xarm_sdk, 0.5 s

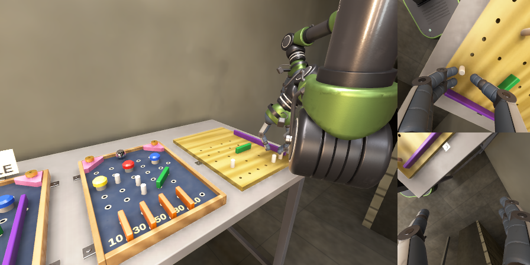R 685 -53 185, 0 0 -100, 100 0 0, 126, tips 0 -75 146, 12 74 147, -12 74 147. L 436 120 56, 0 0 -100, 46 89 0, 23, tips 0 21 146, 12 -19 147, -12 -19 147. Base. Camera -129 412 336, 93 -5 -36, -5 -100 0
right.set_servo_cartesian([685.1, -52.9, 185.0, -179.8, 0.1, 90.0])
right.set_gripper_position(850)
right.move_thumb(0.0, -74.8, 145.6)
right.move_index(11.5, 73.6, 146.7)
right.move_middle(-11.5, 73.6, 146.7)
left.set_servo_cartesian([436.1, 120.1, 56.4, 179.7, 0.0, 152.6])
left.set_gripper_position(152)
left.move_thumb(0.0, 20.6, 145.9)
left.move_index(11.5, -19.2, 146.8)
left.move_middle(-11.5, -18.9, 146.7)
base.move(0.0, 0.0, 0.0)

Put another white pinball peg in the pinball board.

right.set_servo_cartesian([684.7, -52.3, 185.2, -179.8, 0.1, 90.0])
left.set_servo_cartesian([437.0, 117.4, 22.5, 180.1, 0.2, 152.6])
left.set_gripper_position(153)
left.move_thumb(0.0, 20.8, 145.9)
left.move_index(11.5, -18.7, 146.8)
left.move_middle(-11.5, -18.7, 146.6)
base.move(0.1, -0.1, 0.0)
